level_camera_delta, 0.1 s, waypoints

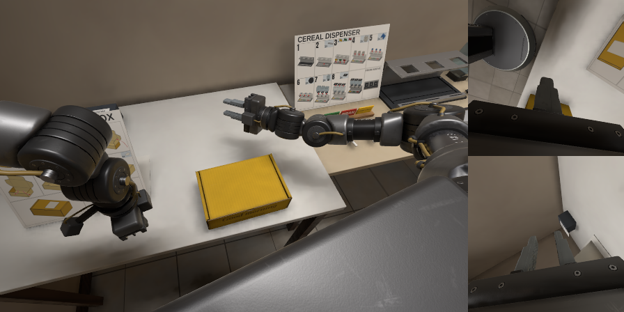R -20 496 546, -85 16 51, 0 95 -31, 30. L -215 515 175, 0 100 0, -41 0 91, 0. Base. Camera 677, 0 81 58, 100 0 0

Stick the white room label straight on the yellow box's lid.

R500500499500500500500 L500500499500499499500 B530502592
